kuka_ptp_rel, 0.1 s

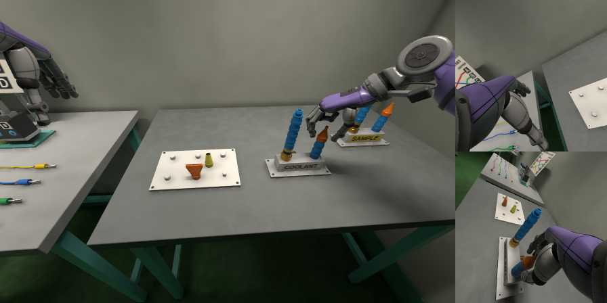R joints 138 85 -97 94 115 -67 -39, 490 -403 128, 1 1 -100, 72 69 2, 39, tips 15 21 124, 24 74 125, 6 74 125, -10 40 64. L joints 126 44 -58 100 67 -100 47, 577 184 262, 0 0 -100, -100 0 0, 96, tips 15 12 123, 21 -106 124, 4 -106 125, -13 -107 122. Torso joints 326. Camera 195 -26 396, 73 -23 -64, -30 -95 0

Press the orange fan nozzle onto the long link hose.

R: GRIP(37.9)
R: SET_middle({middle_x 0.0, middle_y -1.0, middle_z 0.2})
